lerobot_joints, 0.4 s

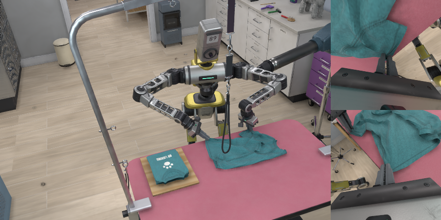R joints 97 50 -112 109 -69 24 -29, 464 -60 922, 24 73 -64, 95 -32 0, 2. L joints 98 40 -103 102 -83 98 8, 407 210 916, -18 24 -96, -80 -60 0, 6. Torso joints 374. Base. Camera 1963 -279 2189, -82 -1 -57, 5 100 -8
{"right_j1.pos": 96.5, "right_j2.pos": 49.6, "right_j3.pos": -112.3, "right_j4.pos": 109.5, "right_j5.pos": -68.5, "right_j6.pos": 24.4, "right_j7.pos": -29.1, "right_grip.pos": 2, "left_j1.pos": 98.2, "left_j2.pos": 40.4, "left_j3.pos": -102.9, "left_j4.pos": 102.2, "left_j5.pos": -83.1, "left_j6.pos": 98.4, "left_j7.pos": 7.7, "left_grip.pos": 6, "t1.pos": 374.3, "forward.pos": 0.0, "left.pos": 0.0, "turn_left.pos": 0.0}

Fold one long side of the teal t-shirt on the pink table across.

{"right_j1.pos": 96.6, "right_j2.pos": 49.7, "right_j3.pos": -112.4, "right_j4.pos": 109.5, "right_j5.pos": -68.6, "right_j6.pos": 24.4, "right_j7.pos": -28.9, "right_grip.pos": 1, "left_j1.pos": 98.7, "left_j2.pos": 40.7, "left_j3.pos": -102.6, "left_j4.pos": 102.6, "left_j5.pos": -82.7, "left_j6.pos": 98.9, "left_j7.pos": 7.8, "left_grip.pos": 3, "t1.pos": 374.3, "forward.pos": 0.0, "left.pos": 0.0, "turn_left.pos": 0.0}
